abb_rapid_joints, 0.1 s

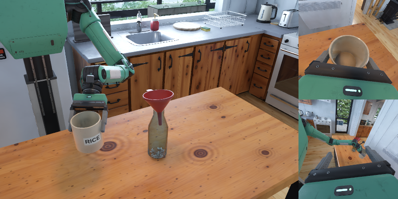R joints 27 54 23 141 -64 71 -23, 365 -227 1464, 36 90 -22, 89 -27 35, 110. L joints 45 18 -41 90 -149 60 12, 764 47 1134, 70 -41 -58, -52 -85 -3, 99. Torso joints 828. Camera 1466 -109 1646, -75 43 -50, 49 87 2
T_ROB_R: MoveAbsJ [27.5,53.8,23.2,140.9,-63.6,71.2,-22.5], vmax, fine, tool0;
T_ROB_R: g_MoveTo 110.0;
T_ROB_L: MoveAbsJ [44.8,18.0,-41.3,90.5,-149.0,59.5,11.6], vmax, fine, tool0;
T_ROB_L: g_MoveTo 99.2;
Set_torso [827.9];

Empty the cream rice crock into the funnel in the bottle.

T_ROB_R: MoveAbsJ [27.4,53.8,23.3,140.9,-63.6,71.2,-22.5], vmax, fine, tool0;
T_ROB_L: MoveAbsJ [40.3,17.3,-41.7,87.2,-151.6,52.1,11.6], vmax, fine, tool0;
T_ROB_L: g_MoveTo 89.2;
